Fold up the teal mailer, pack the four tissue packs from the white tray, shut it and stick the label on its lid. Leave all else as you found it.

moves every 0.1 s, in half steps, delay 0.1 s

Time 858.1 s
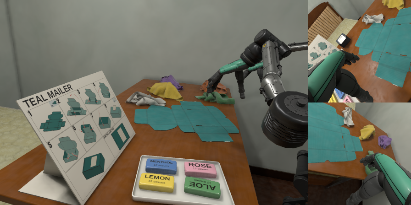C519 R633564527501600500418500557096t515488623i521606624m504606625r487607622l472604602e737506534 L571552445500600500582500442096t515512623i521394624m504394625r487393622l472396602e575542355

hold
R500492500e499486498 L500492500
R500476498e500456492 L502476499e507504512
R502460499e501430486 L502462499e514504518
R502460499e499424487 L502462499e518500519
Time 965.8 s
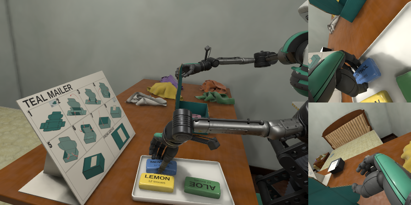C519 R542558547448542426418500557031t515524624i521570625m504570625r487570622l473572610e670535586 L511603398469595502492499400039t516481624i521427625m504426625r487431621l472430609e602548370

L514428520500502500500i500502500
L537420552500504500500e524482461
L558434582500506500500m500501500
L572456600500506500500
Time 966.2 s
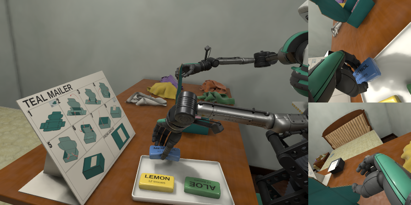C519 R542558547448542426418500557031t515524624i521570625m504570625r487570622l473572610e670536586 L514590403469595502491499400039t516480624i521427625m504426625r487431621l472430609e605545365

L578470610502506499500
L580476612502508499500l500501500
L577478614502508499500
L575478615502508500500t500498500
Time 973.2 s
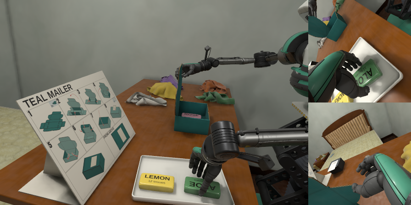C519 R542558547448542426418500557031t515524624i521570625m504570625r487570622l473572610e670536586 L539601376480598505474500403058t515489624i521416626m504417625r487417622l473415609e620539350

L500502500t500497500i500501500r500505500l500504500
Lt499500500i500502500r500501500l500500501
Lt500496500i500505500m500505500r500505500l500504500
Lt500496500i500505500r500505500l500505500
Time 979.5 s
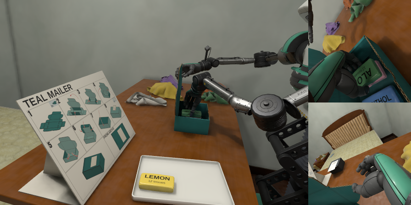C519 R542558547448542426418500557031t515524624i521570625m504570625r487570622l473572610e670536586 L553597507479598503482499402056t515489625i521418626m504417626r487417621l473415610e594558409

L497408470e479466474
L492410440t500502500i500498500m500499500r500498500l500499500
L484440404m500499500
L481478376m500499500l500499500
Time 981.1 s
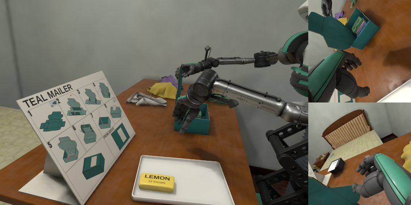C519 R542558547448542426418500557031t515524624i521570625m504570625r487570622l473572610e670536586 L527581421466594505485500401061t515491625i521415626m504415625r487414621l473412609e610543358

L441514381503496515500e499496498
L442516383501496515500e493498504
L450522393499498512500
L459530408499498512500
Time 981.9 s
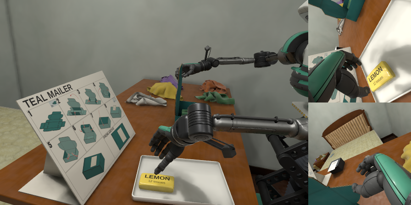C519 R542558547448542426418500557031t515524624i521570625m504570625r487570622l473572610e670536586 L508589379450587506488500401061t515491625i521415626m504415625r487414621l473412609e607543361

hold
hold
L501524502
L501548502i500499500r500501500l500501500
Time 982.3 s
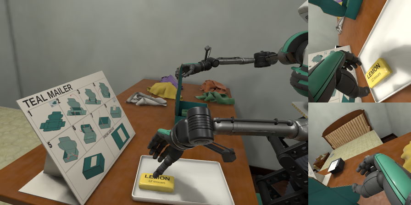C519 R542558548448542426418500557031t515524624i521570625m504570625r487570622l473572610e670536586 L507590378450586505489500401061t515491625i521415626m504415625r487414621l473412609e607543361

L502556500t500497500i500501500m500501500
L500546500t500499500m500502500r500503500
L500534500t500498500i500500499m500501500l500502500
L500520502t500498500i500501500m500501500
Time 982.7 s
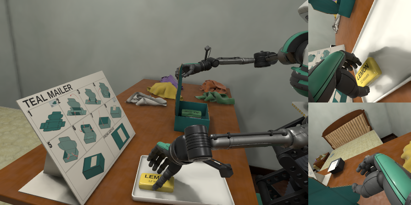C519 R542558547448542426418500557031t515524624i521570625m504570625r487570622l473572610e670536586 L507601378450586505489500401059t515490625i521416626m504416625r487416621l473413610e606546364

L500508500t500500499i499500500
L502502500t500498500i500502500m500502500
Lt500499500
Lt500495500i500507500m500505500r500505500l500506500
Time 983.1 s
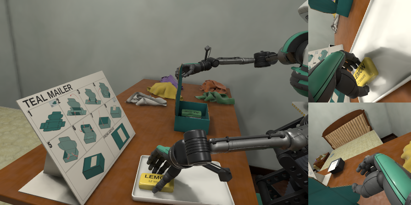C519 R542558547448542426418500557031t515524624i521570625m504570625r487570622l473572610e670536586 L507603379450586505489500401056t515488624i521417625m504417626r487417621l473415610e606547365

Li500505500m500505500l500509500
Lt500496500i500505500m500505500r500505500l500503500
Lt500496500i500505500m500505500r500505500l500503500
Lt500496500
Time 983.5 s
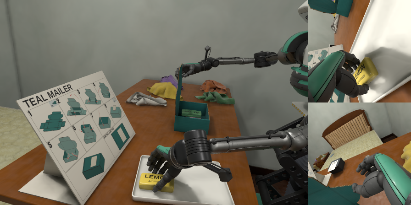C519 R542558547448542426418500557031t515524624i521570625m504570625r487570622l473572610e670536586 L507603379450586505489500401047t515484624i521422625m504423626r487423621l473422610e606547365

Lt500496500
Lr500505500l500505500
Li500502500m500502500r500505500l499506500
Lt500497500r500505500
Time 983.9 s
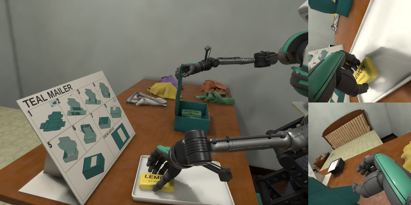C519 R542558547448542426418500557031t515524624i521570625m504570625r487570622l473572610e670536586 L507603379450586505489500401042t515482625i521425626m504425626r487428621l473426610e606547365

Lt500496499m500502499
Li500503499m500502499r500502500l500501500
Ll500501500
Lt500497500m500502500
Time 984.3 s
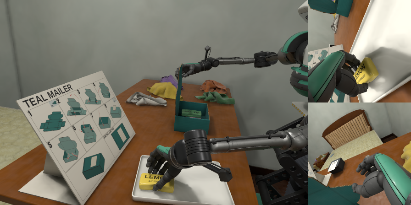C519 R542558547448542426418500557031t515524624i521570625m504570625r487570622l473572610e670536586 L507603379450586505489500401039t515481624i521427625m504427625r487432621l472430610e606547365

hold
hold
L501466502
L504434509r500501500l500501500
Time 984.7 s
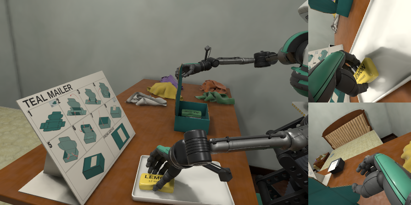C519 R542558547448542426418500557031t515524624i521570625m504570625r487570622l473572610e670536586 L507602379450587505489500401038t515481624i521427625m504427625r487432621l472430610e606547365

L522420538500502500500t500498500e531476456
L543428576
L560450607500504500500
L567470621502504500500t500498500
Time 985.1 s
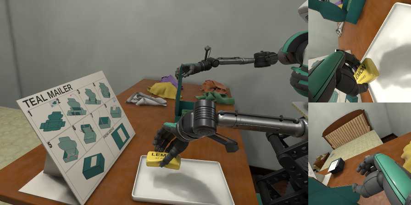C519 R542558547448542426418500557031t515524624i521570625m504570625r487570622l473572610e670536586 L513587389450586505488499401039t515481625i521427625m504427625r487433621l472431610e612543357

L571482624502504499500
L569482624502504499500
L569482624502504500500
L568482626502506500500e495500503
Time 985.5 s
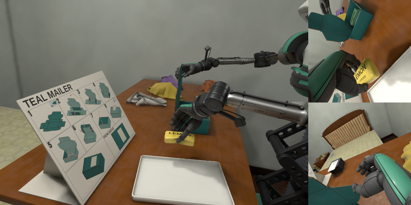C519 R542558547448542426418500557031t515524624i521570625m504570625r487570622l473572610e670536586 L527583415450586507486499401039t515482625i521427625m504428625r487433621l472431610e619541351

L568480626
L564480625500504500500
L555486629
L542490634502502499500
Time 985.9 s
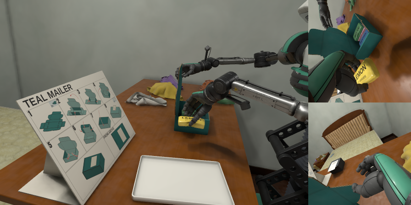C519 R542558547448542426418500557031t515524624i521570625m504570625r487570622l473572610e670536586 L541579442450586508483499401039t515482625i521427625m504428625r487433621l472431610e616543354

L530494639502502499500
L524498640
L520502630
L517508617
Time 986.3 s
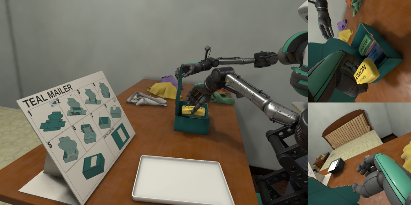C519 R542558547448542426418500557031t515524624i521570625m504570625r487570622l473572610e670536586 L547578471451587509482500402039t515482625i521427625m504428625r487433621l472431610e606554371

L513518592
L511526566
L506520534
hold
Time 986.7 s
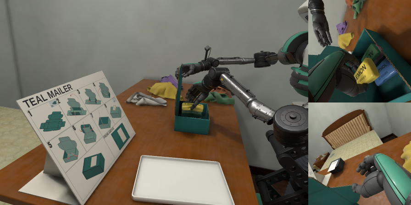C519 R542558548448542426418500557031t515524624i521570625m504570625r487570622l473572610e670536586 L550582489451587509482500402039t515482625i521427625m504428625r487433621l472431610e600559387

hold
hold
hold
hold
L500520498
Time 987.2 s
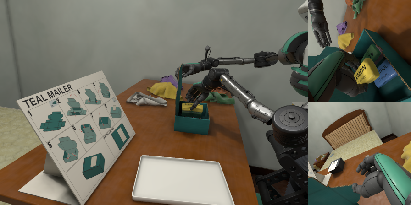C519 R542558547448542426418500557031t515524624i521570625m504570625r487570622l473572610e670536586 L550582489451587509482500402039t515482625i521427625m504428625r487433621l472431610e600560388

L500542498
L500554498
L500550498500502502500
L500540500
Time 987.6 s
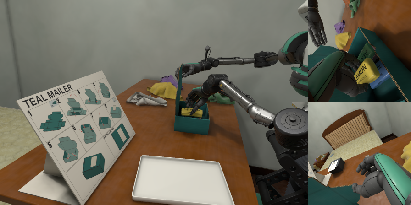C519 R542558547448542426418500557031t515524624i521570625m504570625r487570622l473572610e670536586 L549590489451587509482500402039t515482625i521427625m504428625r487433621l472431610e602562387

L502528500i500501501
L502514500t500499500i500500501m500500499r500498500l500498500
L500508500t500500499i500498500m500498500r500494500l500494500
Lt500506500i500492500m500491500r500488500l501488500
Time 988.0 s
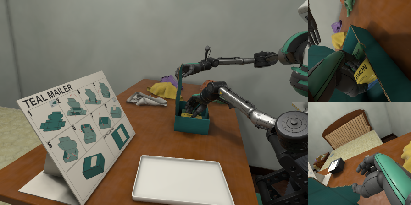C519 R542558548448542426418500557031t515524624i521570625m504570625r487570622l473572610e670536586 L550596489450586509481499402039t515482625i521427626m504427625r487433621l472431610e604564387

Lt500507499i500491499m500490500r500487500l501489499
Lt500507500i500493500r500490500l500491499
Lt500503500i500497500m500498500
hold
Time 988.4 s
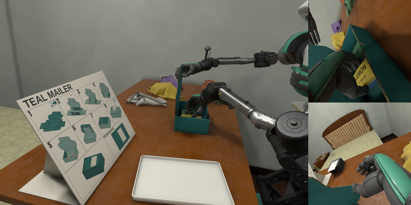C519 R542558547448542426418500557031t515524624i521570625m504570625r487570622l473572610e670536586 L549597489450586509481499402055t515488624i521418625m504417625r487419621l473418609e604564387

Lt500499500i500501500l500499500
hold
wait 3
L500466498t500499500i500501500m500501500r500501500l500501500
L501432496500500498500t500497500i500503500m500503500r500503500l500503500
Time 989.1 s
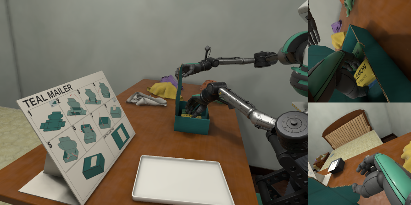C519 R542558547448542426418500557031t515524624i521570625m504570625r487570622l473572610e670536586 L550596489450586509481499402056t515489624i521418625m504418625r487417621l472415609e604564387

L499410487503496495500t500494500m500501500r500506500l500506500
L500408475509490490500t500498500m500502500r500502500l500502500
L498428456517480480500t500496500i500502500r500505500l500504500
L496458439526470469500t500492499i500505499m500504499r500501500l500500501
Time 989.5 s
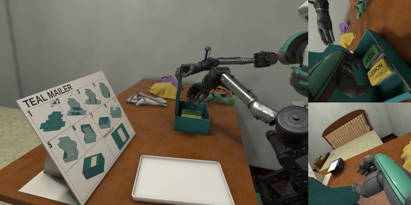C519 R542558548448542426418500557031t515524624i521570625m504570625r487570622l473572610e670536586 L550578485454588511486505401049t515485624i521421625m504420625r487421621l473419609e601559385

L497478429532464462500t500499500i500501500m500501500
L496484425534464463500t500495500i500503500m500502500l500501500
L496486423534464463500t500503500i500500501l500501499
L496488423532464462500t500501500i500501500m500502500r500501500l500499499
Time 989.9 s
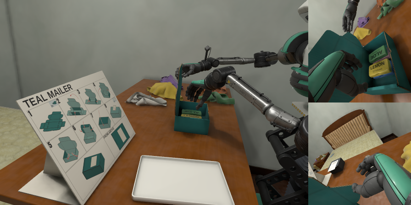C519 R542558547448542426418500557031t515524624i521570625m504570625r487570622l473572610e670536586 L550573471474594523515528405041t515480624i521424625m504422625r487423621l473421610e608559373

L493486426532462462500m500502500l500501500
L487486433532464462500t500499500i500502499m500502500r500502500l500502500
L480486448532464462500t500497500i500503500m500501500
L472484462532464462500t500499500i500502500m500502500r500502500l500502500
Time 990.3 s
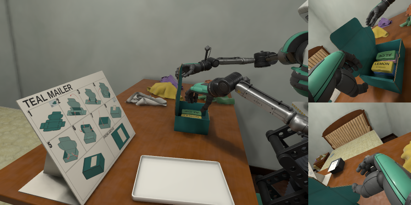C519 R542558547448542426418500557031t515524624i521570625m504570625r487570622l473572610e670536586 L548570457491591541548540422041t515481624i521425625m504425625r487424621l473422609e619557360

L467484475532464462500t500497500m500501500
L463484485532464462500t500492499i500504500m500503500r500502500l500502500
L459484492532464462500t500499500i500501500m500500501
L458482496531464464500t500495500i500503500m500502500r500502500l500502500
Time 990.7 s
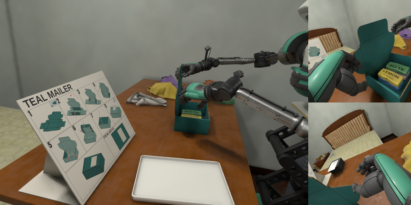C519 R542558548448542426418500557031t515524624i521570625m504570625r487570622l473572610e670536586 L542566453501579561577538449033t515476624i521429625m504427625r487426621l473424609e623558359

L455482497531462464500t500503501i500499500
L457482498534462463500t500501500i500501500r500502500l500502500
L457482498534464463500t500502500m500501500
L457482498531464464500t500499500m500502500r500502500l500502500
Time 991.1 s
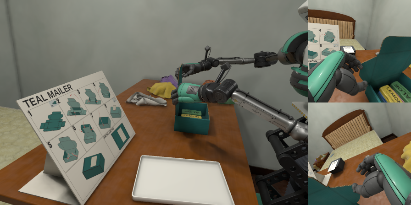C519 R542558547448542426418500557031t515524624i521570625m504570625r487570622l473572610e670536586 L533562452502562579595524480033t515477624i521429625m504428625r487428621l473426609e622561362

L459482498531464464500t500496500i500501500m500501500r500501500
L463484499531466466500t500499500m500501500
L476490498520478478500t500501500
hold
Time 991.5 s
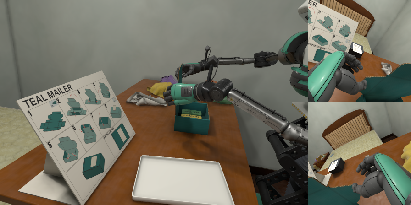C519 R542558547448542426418500557031t515524624i521570625m504570625r487570622l473572610e670536586 L524558452494543590600501506030t515475624i521430625m504430625r487430621l473428609e621565368

hold
hold
hold
R497506477 L505504522
R495512453t500502500i500498500m500497500r500498500l500498500 L507510541t500498500i500502500m500502500r500502500l500502500
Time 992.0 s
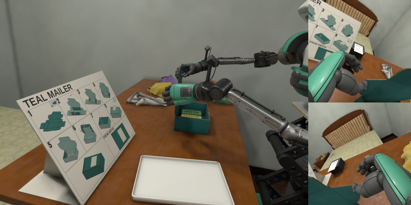C519 R542558547448542426418500557031t515524624i521570625m504570625r487570622l473572610e670536586 L523558452493542590600500508031t515476624i521430625m504430625r487430621l473428609e620566369

R492514447t500503500i500499500m500499500 L509512547t500497500i500501500m500501500r500503500
R495512453t501509498i500496499m500498499r500495500l500495500 L510512544t501491498i500504499m500502499r500505500l500505500
R499510463t500503500i500497500m500497500 L512506534t500497500i500504500m500504500
R502506474t500503499i500499500m500498500 L515504524t500497500i500501500m500501500
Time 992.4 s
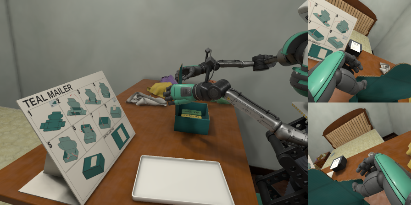C519 R541561538448542426418500557026t515528624i521568625m504568625r487568622l473570610e667541584 L525560461493542590600499508026t515473624i521432625m504431625r487433621l473430609e619569374

R503502486t500508498i500496499m500497499 Lt500492498i500504499m500502499
Rt500498500i500501500m501500500 L503500503t500502500i500499500m500499500
Rt500503500i500498500m500499500 L500500500t500497499i500503500m500502500
Rt499496502i500502501r500497500l500497500 Lt499504502i500499501m500500501r500502500l500502500
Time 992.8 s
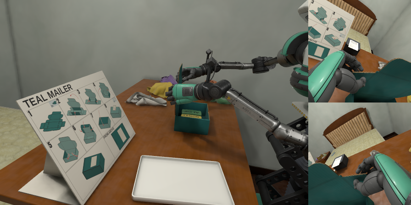C519 R541562534448542426418500557018t515532623i521565624m504565625r487565622l473567610e667544583 L527561464493542590600500508019t515468623i521435625m504433624r487435621l473433609e620570375

Rt500501501i500498500m500496500r500495500l500494500 Lt500499502i500503501m500504501r500505500l500505500
Rt500502501i500497501r500495500 Lt500499501i500503500
Rt500504500m500496500r500495500l500494500 Lt500495500i500505500m500505500r500505500l500505500
Rt500504500i500496500m500496500r500494500l500494500 Lt500494500i500505500m500506500r500505500l500505500
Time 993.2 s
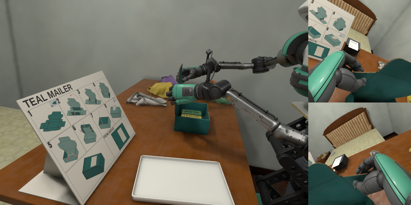C519 R541562534448542426418500557015t515533624i521563625m504562625r487560622l473562610e667544583 L527561464493542590600500508015t515468625i521438625m504437626r487439621l473438609e620570375

Rt500504500i500494500m500496501r500494500l500494499 Li500505500m500505500r500505500
Rt500499500i500494500m500496500r500499500l500499499 Lt500495500i500505500m500505500r500505500l500505500
Ri500494500m500495500 Lt500495500i500505500m500506500r500501500l500505500
Ri500494500m500494500 Lt500499500i500505500m500506500r500499500l500499500
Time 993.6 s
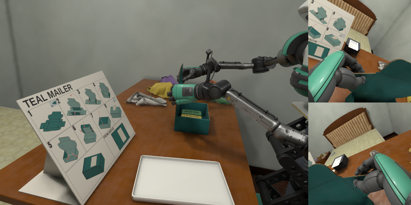C519 R541562534448542426418500557008t515534625i521557626m504557625r487557622l473557609e667544583 L527561464493543590600500508004t515463625i521444626m504444626r487444622l472443609e620570375

Ri500494500m500495500 Lt500496499i500503500m500501500r500501499l500501500
Rt500505499i500497499m500499499r501498499l500501500 Lt501489496i500503498m500501498
Rt501513496i499494497m500498498r501497499 Lt502481493i500506496m500503497l500501500
Rt502519494i499493496m500496498 Lt502477491i499509496m500505497r501503499l501502499
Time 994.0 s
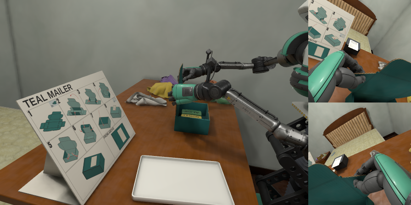C519 R541562534448542426418500557002t515535624i521551625m504553625r487557622l472558609e667544583 L527561464493543590600500508000t515461625i521447625m504446625r487444622l472443610e620570375

Rt502519493i499491496m500495497r500497499l500499500 Lt502479492i499510496
Rm501494497 Lt502481492
Ri500490496r500496499l501499500
Rl501499500
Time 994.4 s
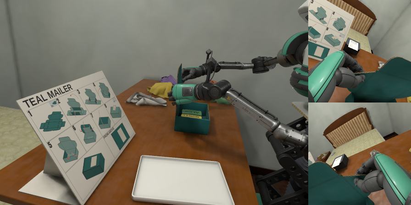C519 R541562534448542426418500557000t515538624i520551625m504553625r487556622l472558609e667544583 L527561465493543590600500507000t516459624i521447625m504446625r488444621l472444609e620570375

Lt501481492
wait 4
R502496500
hold
hold
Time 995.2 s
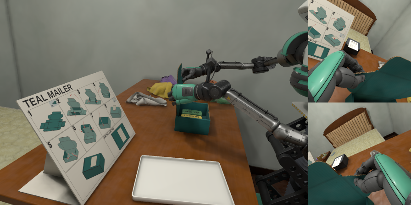C519 R541562534448542426418500557000t516538624i522550625m505553625r487555622l473557609e667544583 L527561464493543590600500507000t515459624i521447625m504446625r488445621l472444609e620570375

hold
R514504493500516498500 L516502500500484500500
R528506486500532498500 L532504504500468500500
R536506478498546500500 L543506508500454500500
R536508470498554500500m500495498r501496498l500499500e508584449 L547506518500446500500
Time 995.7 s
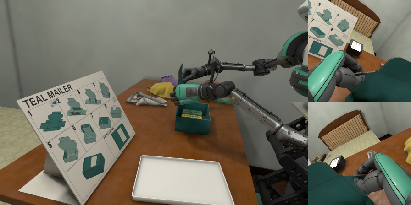C519 R544562533441543432424500565000t516538624i522550625m505553625r487555622l473557609e669549581 L529561464483543589598500518000t515459624i521447625m504446625r488444621l472444609e624574378

R532510461498558501500e491586434 L545508525502440500500
R526510453498556501500 L541508535502440500500e568546617
R518510451497544503500 L538508540502444500500t501483493i499512495l500499500e539524592
R512512449499532504500i498488495r500499500 L533510543503452503500i499511495e511510564
